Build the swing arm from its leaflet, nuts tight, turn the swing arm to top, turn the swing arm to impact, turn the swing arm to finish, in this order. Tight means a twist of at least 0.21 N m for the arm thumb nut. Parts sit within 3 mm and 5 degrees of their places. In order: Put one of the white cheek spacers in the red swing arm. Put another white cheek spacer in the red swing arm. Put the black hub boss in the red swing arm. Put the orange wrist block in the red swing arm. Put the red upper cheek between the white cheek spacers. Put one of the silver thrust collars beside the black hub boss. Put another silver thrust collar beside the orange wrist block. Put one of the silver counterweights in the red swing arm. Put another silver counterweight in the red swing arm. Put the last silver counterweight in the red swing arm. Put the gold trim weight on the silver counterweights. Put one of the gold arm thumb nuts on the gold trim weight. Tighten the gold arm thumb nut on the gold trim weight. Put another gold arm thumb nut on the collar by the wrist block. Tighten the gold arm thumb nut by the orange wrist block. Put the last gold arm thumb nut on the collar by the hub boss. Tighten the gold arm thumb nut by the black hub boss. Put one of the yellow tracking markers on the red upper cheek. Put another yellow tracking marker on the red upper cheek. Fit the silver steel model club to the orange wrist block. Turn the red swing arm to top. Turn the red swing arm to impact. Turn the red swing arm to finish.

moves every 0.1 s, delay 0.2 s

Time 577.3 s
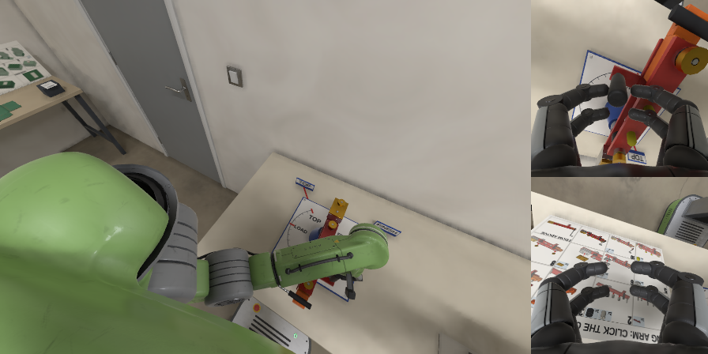C551 R665649194500600500403500522028t518478630i518522630m482522630r482478630e591597212 L557667290500600501402500518026t518521631i518479631m482479630r482521630e481610275

L493500497 B504496500
L494500498 B503498500
Li500499500
hold
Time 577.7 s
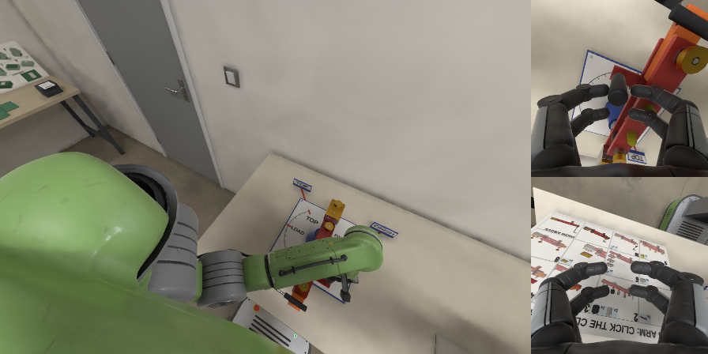C551 R665649194500600500403500522028t518478630i518522630m482522630r482478630e591597212 L554667289499600500402499518025t518521631i518480630m482479630r482521630e478610274

hold
hold
hold
Lt500497500m500502500r500497500
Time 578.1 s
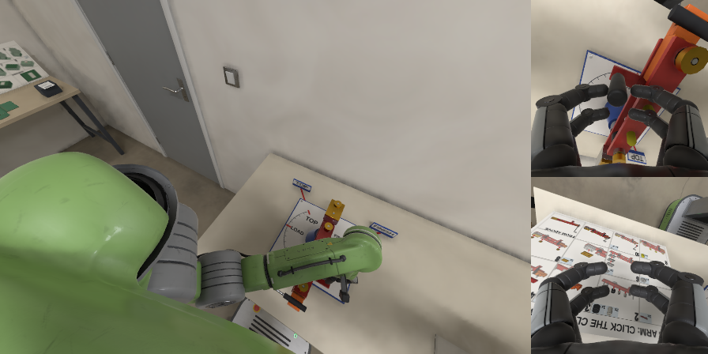C551 R665649194500600500403500523028t518478630i518522630m482522630r482478630e591597212 L554667289499600500402499518027t518521631i518478630m482479630r482521630e478609274

Lt500495500m500505500r500495500
hold
Lt500497500m500505500r500495500
Lt500497500m500505500r500495500
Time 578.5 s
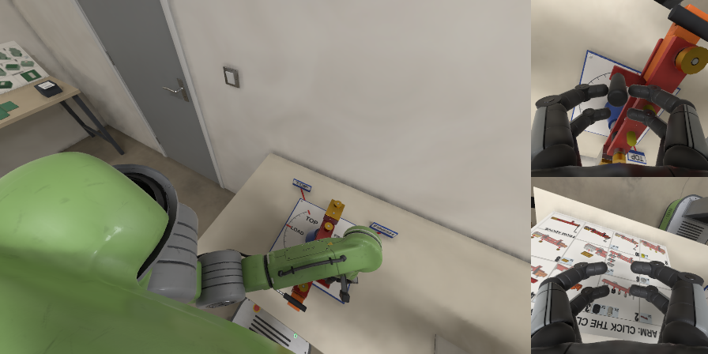C551 R665649194500600500403500522028t518478630i518522630m482522630r482478630e591597212 L554667289499600500402499518022t518517631i518478630m482483630r482517630e478609274

Lm500505500r500495500
Lt500502500m500505500r500495500
Lm500505500r500495500
Lm500505500r500495500
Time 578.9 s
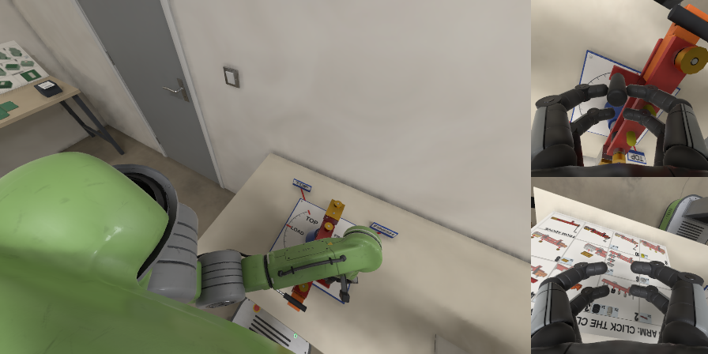C551 R665649194500600500403500522028t518478630i518522630m482522630r482478630e591597212 L554667289499600500402499518021t518515631i518478630m482488630r482511630e478609274

Lm500505500r500495500
Lm500505500r500496500
Lt500495498i500506498m500504497r500496497
L499499500500499500500t500488494i500515493m500513491r500487491
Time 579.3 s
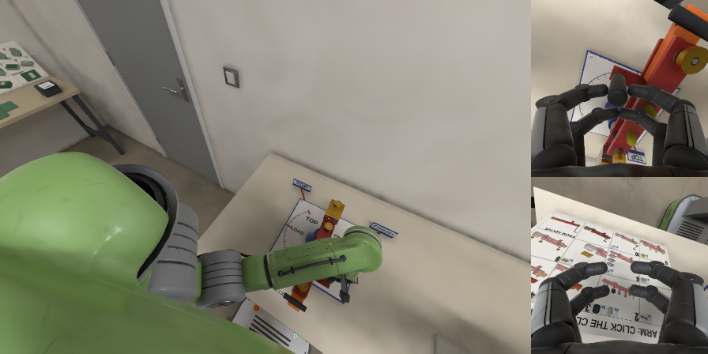C551 R665649194500600500403500522028t518478630i518522630m482522630r482478630e591597212 L554667289499600500402499518023t518517631i518478630m482493631r482507631e478609274

L504499499500496500500t500484491i500523487m500520484r500480484
L510499499500492500500t500485491i500523486m500521484r500479484
L518499499500487499500i500522487
L525499499500483499500m500520485
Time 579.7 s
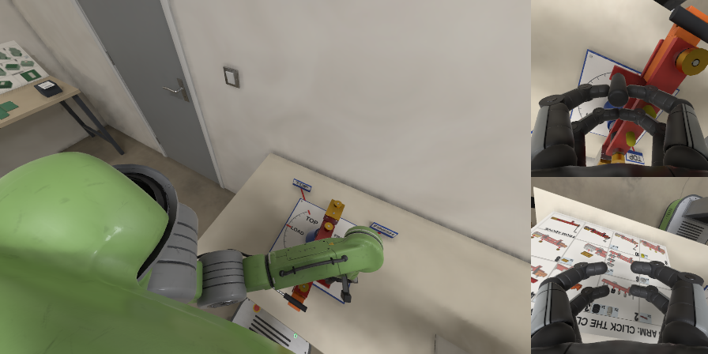C551 R665649194500600500403500522028t518478630i518522630m482522630r482478630e591597212 L555667289499600501401499514017t518514630i518482629m482495629r482505629e479609274

L528499501500481499500
L528499503500480499500t500485490
L526499505500480499500
L524499507500480499500
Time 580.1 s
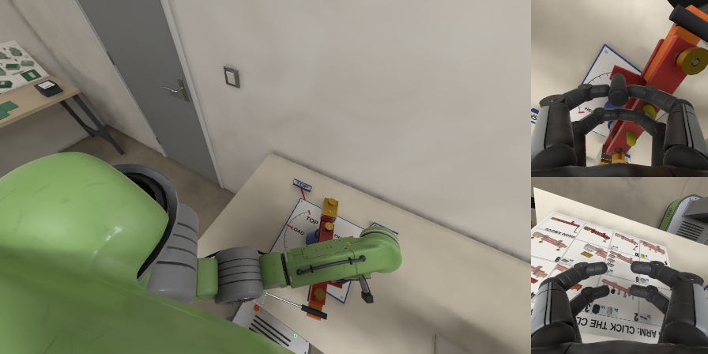C551 R665649194500600500403500522028t518478630i518522630m482522630r482478630e591597212 L566667289499600500401499487017t518514630i518481630m482495629r482505629e490607276

L523499509500480499500
L523499511500481499500
L523499513500481499500
L522499514500480499500
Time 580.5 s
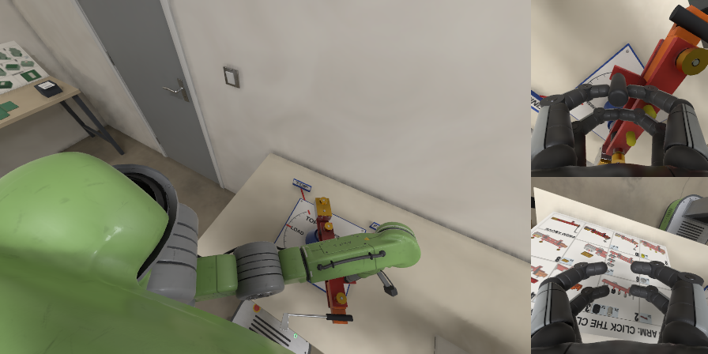C551 R665649194500600500403500522028t518478630i518522630m482522630r482478630e591597212 L576667292499600500408499460017t518514630i518481630m482495629r482505629e500605278

L521499516501480499500
L520499517501480499500
L518499518500481499500
L517499520500481499500
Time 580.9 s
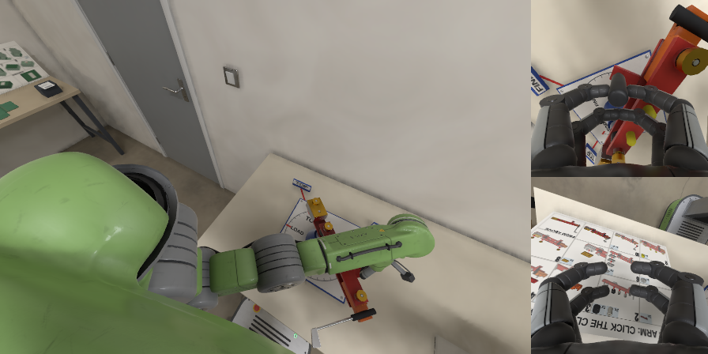C551 R665649194500600500403500522028t518478630i518522630m482522630r482478630e591597212 L585667298499600500423499436017t518514630i518481630m482495629r482505629e510601281

L515499521500481499500
L514499522501480499500
L512499523501480499500
L511499524500480499500
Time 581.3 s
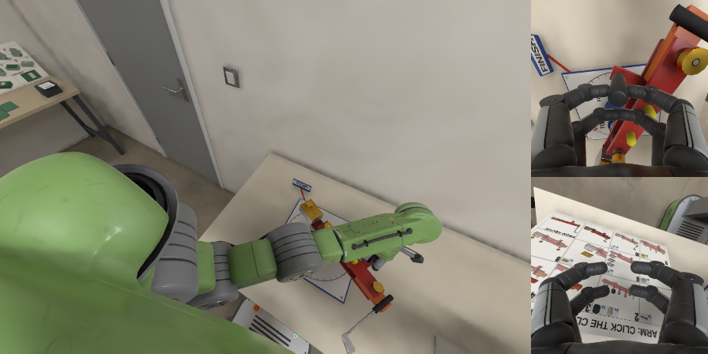C551 R665649194500600500403500522028t518478630i518522630m482522630r482478630e591597212 L591667305499600500440499420017t518514630i518481630m482495629r482505629e516599285

L509499524500481499500
L507499525500481499500
L505499526501480499500
L504499526501480500500
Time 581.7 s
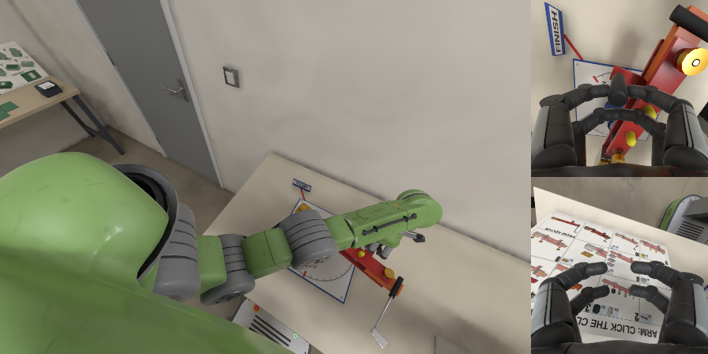C551 R665649194500600500403500522028t518478630i518522630m482522630r482478630e590597212 L596667315499600499468499405017t518514630i518481630m482495629r482505629e523594291

L502499526500481500500
L500499527500481499500
L498499527501480499500
L497499527501480500500
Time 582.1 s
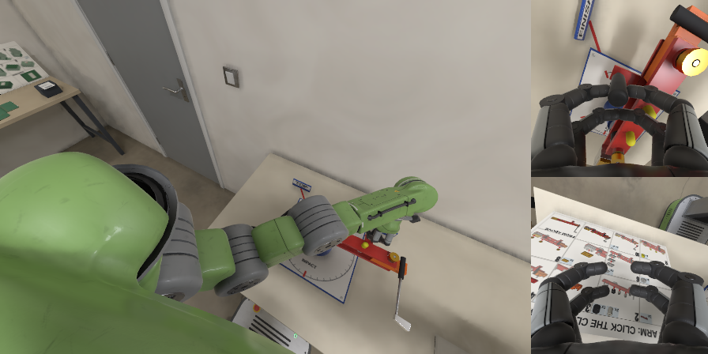C551 R665649194500600500403500522028t518478630i518522630m482522630r482478630e590597212 L598667324499600499492499400017t518514630i518481630m482495629r482505629e527591296

L495499526500481500500
L493499526500481499500
L491499526501480499500
L490499525501481500500
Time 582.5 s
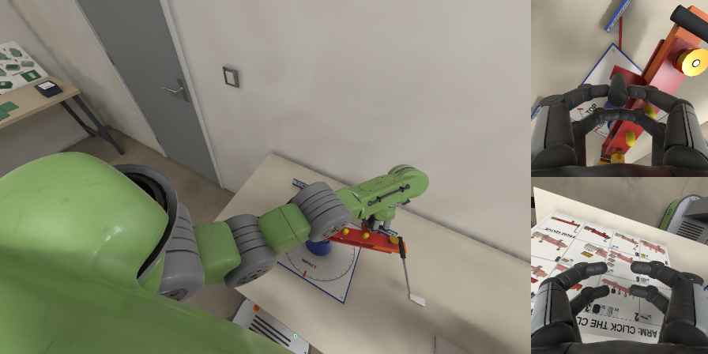C551 R665649194500600500403500522028t518478630i518522630m482522630r482478630e590597212 L597667335499600499519499402017t518514630i518481630m482495629r482505629e529588302

L489499522500483500500
L490499517500485499500
L491499513501489500500
L493499509501492500500
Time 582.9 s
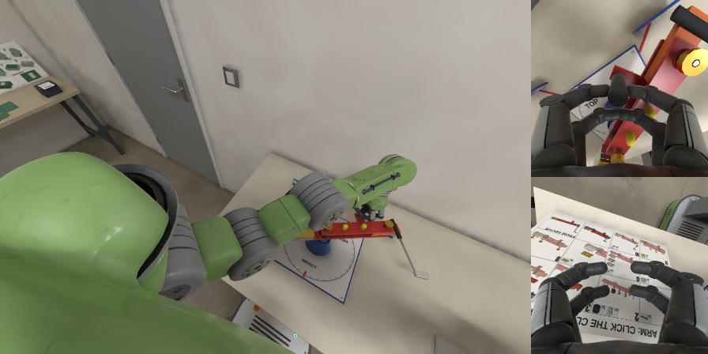C551 R665649194500600500403500522028t518478630i518522630m482522630r482478630e590597212 L594667345500600499546499411017t518514630i518481630m482495629r482505629e528586308

hold
hold
hold
hold
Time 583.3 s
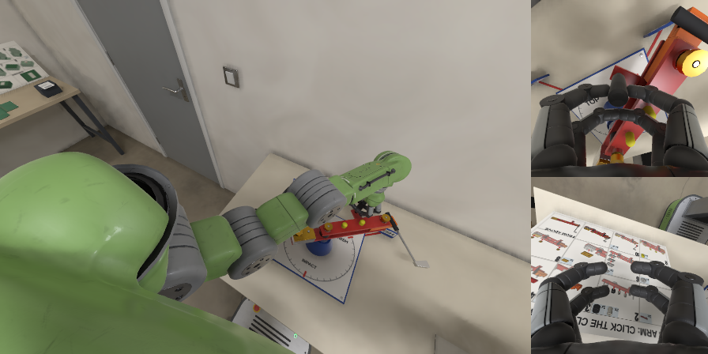C551 R665649194500600500403500522028t518478630i518522630m482522630r482478630e590597212 L593667347500600500552500415017t518514630i518481630m482495629r482505629e528586309

hold
Lt500492495i500512494m500511493r500489493
Lt500499500i500501500m500501500r500499500
Lt500501500i500499500m500499500r500501500
Lt500501500i500498500m500499500r500501500
Lt500502499i500498499m500499499r500501499
Lt500502499i500497500m500498499r500502499
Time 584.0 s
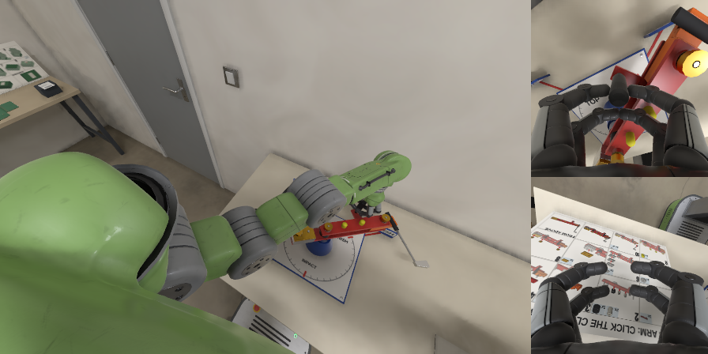C551 R665649194500600500403500522028t518478630i518522630m482522630r482478630e590597212 L593667347500600500552500415021t518517631i518480630m482493630r482507630e528586309

Lt500508500i500492500m500487500r500512500
Lt500513501i500489501m500482501r500518501
L498499499t500508501i500492500
Lt500502500i500497500m500491501
Li500501500
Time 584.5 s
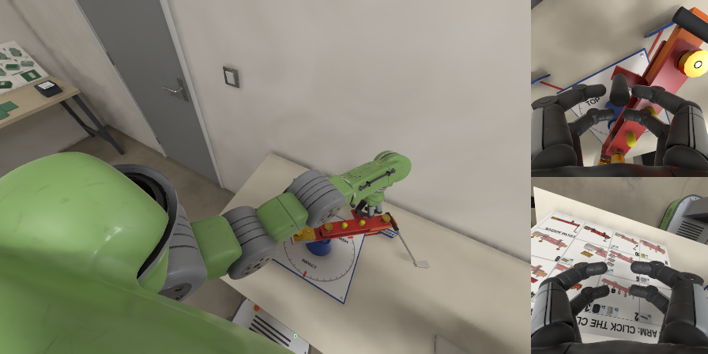C551 R665649194500600500403500522028t518478630i518522630m482522630r482478630e590597211 L592667347500600500552500415035t518525631i518473630m482483629r482516630e528586308

Li500503500
Lt500499500i500504500r500501500e500503500
hold
Re502500500 L498498499e500506500
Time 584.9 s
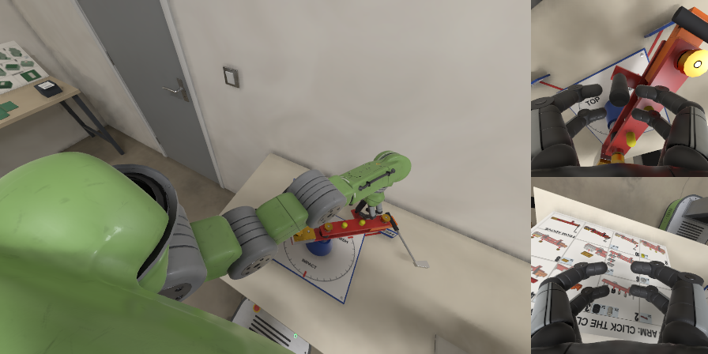C551 R665649194500600500403500523028t518478630i518522630m482522630r482478630e590597211 L592667347500600500552500415039t518527631i518472630m482474630r482525630e528587308

L498496500
L498494499
L498490499
L498485499
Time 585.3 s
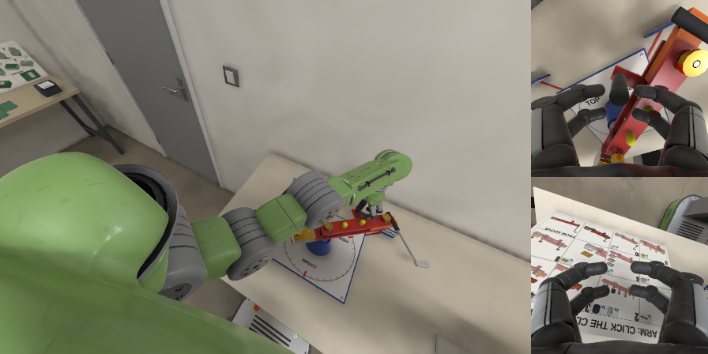C551 R665648194500600500403500522028t518478630i518522630m482522630r482478630e590596211 L592665347500600500552500415036t518526631i518474630m482474630r482526630e527587308

L498478500
L498472500
L498468499
L498468499
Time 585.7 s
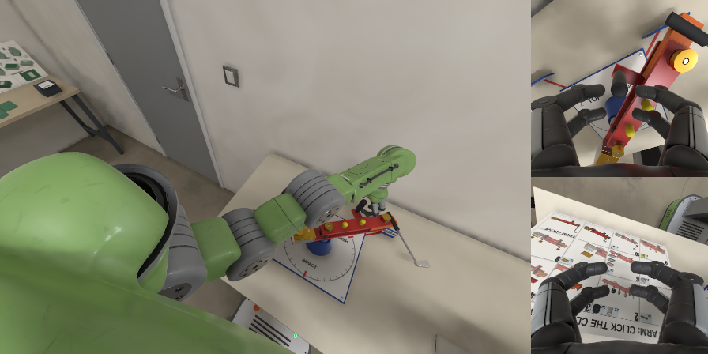C551 R665648194500600500403500522028t518478630i518522630m482522630r482478630e590596211 L593660347500600500552500415036t518526631i518474630m482474630r482526630e527585308

L498470499
L498475499
L498481500
L498488500
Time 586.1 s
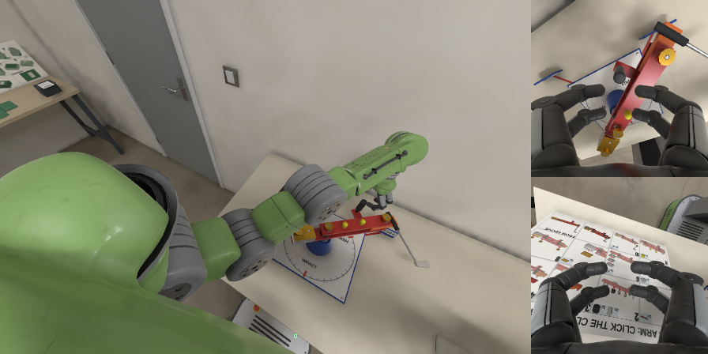C551 R665648194500600500403500522028t518478630i518522630m482522630r482478630e590596211 L592646347500600500552500415036t518526631i518474630m482474630r482526630e526579307

hold
hold
hold
hold
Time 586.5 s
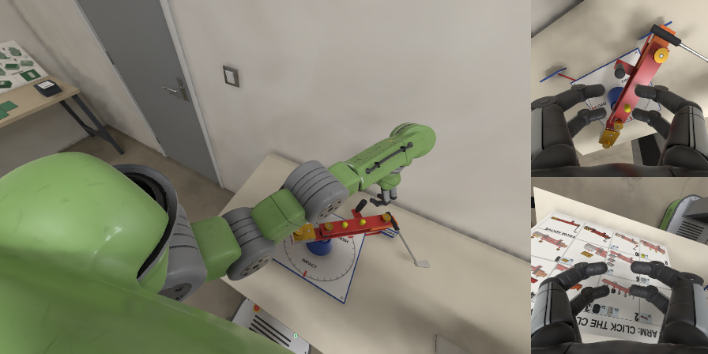C551 R665648194500600500403500522028t518478630i518522630m482522630r482478630e590596211 L592642347500600500552500415036t518526631i518474630m482474630r482526630e526578307

hold
hold
hold
hold
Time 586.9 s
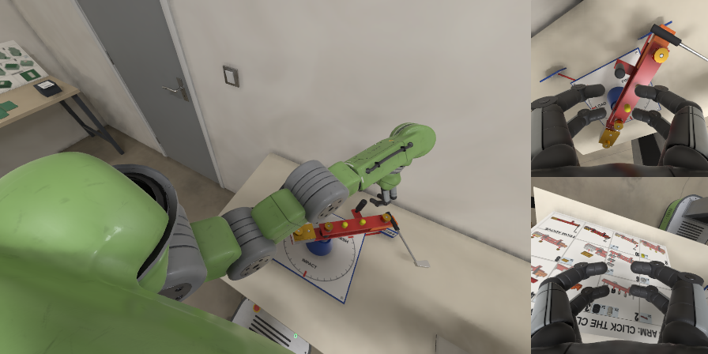C551 R665648194500600500403500522028t518478630i518522630m482522630r482478630e590596211 L592642347500600500552500415036t518526631i518474630m482474630r482526630e526578307

hold
hold
hold
hold
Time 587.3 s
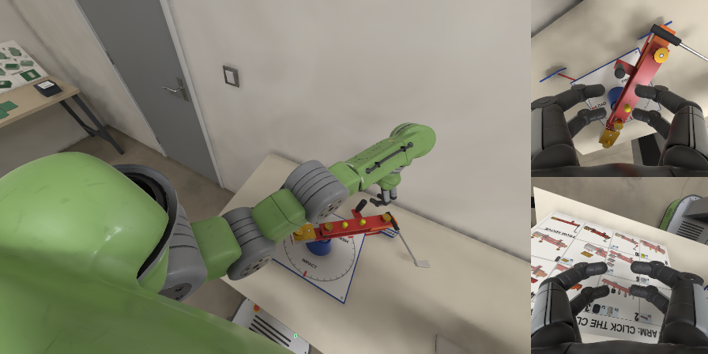C551 R665648194500600500403500522028t518478630i518522630m482522630r482478630e590596211 L592642347500600500552500415036t518526631i518474630m482474630r482526630e526578307

done
